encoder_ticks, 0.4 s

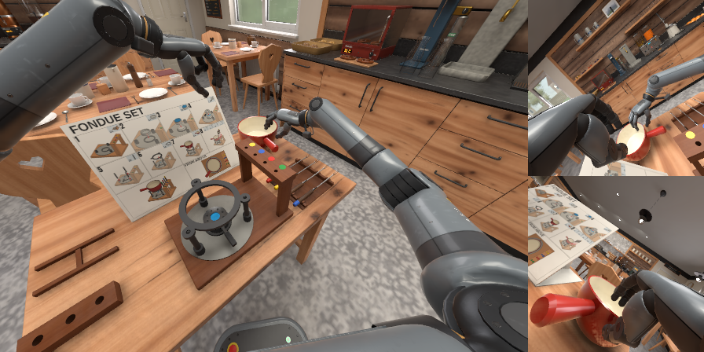R joints 56 41 -34 64 104 -43 -47, 782 -138 888, 34 43 -84, 53 65 54, 42, tips 17 17 123, 26 76 125, 6 76 124, -15 77 121. L joints 75 62 -41 104 91 -59 10, 630 62 1125, 21 -27 -94, -61 72 -34, 26, tips 17 -26 123, 25 -68 125, 6 -68 124, -13 -40 67. Torso joints 530. Base. Camera 131 -11 1287, 70 -9 -71, -13 -99 0
2688,2516,1661,2774,3229,1561,1518,42,17,17,123,26,76,125,6,76,124,-15,77,121,2905,2759,1585,3227,3079,1373,2162,26,17,-26,123,25,-68,125,6,-68,124,-13,-40,67,530,0,0,2048

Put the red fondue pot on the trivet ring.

2667,2486,1673,2739,3232,1567,1465,43,17,17,123,26,76,125,6,76,124,-16,76,121,2905,2759,1585,3228,3079,1373,2162,26,17,-26,123,26,-68,125,6,-68,125,-13,-40,67,531,0,0,2048
